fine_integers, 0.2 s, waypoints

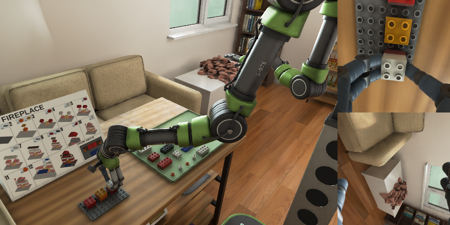R 537 -411 269, 84 -23 -50, 51 -4 86, 126, tips 0 -75 146, 12 74 147, -12 74 147. L 465 488 45, -6 1 -100, 100 3 -6, 25, tips 0 21 144, 12 -21 146, -12 -21 146. Base. Camera -146 858 751, 58 -64 -50, -72 -69 4
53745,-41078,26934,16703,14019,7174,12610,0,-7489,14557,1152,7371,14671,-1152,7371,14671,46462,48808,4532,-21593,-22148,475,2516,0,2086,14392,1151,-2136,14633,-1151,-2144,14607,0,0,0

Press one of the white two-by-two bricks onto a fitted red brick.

53802,-41019,26944,16711,14027,7167,12610,0,-7483,14560,1151,7360,14675,-1152,7360,14675,46378,48664,3489,-21598,-22140,550,1043,0,-137,13482,1151,36,13839,-1152,20,13750,10,-7,0
